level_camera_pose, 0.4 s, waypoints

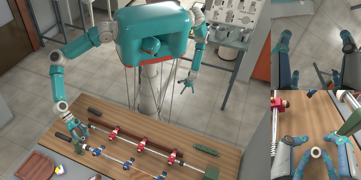R -314 1173 805, 56 67 -48, -82 52 -23, 40, tips 0 -30 123, 31 0 123, 0 23 125, -23 0 124. L 405 1445 1489, -10 94 32, -80 -27 54, 126, tips 0 73 123, 73 0 123, 0 -73 123, -73 0 123. Base. Camera 2032, -1 70 71, 100 1 0
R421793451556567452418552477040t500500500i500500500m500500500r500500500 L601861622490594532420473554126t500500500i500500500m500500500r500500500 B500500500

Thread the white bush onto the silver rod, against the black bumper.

R418785457557568454430569516025m500487495r512500495
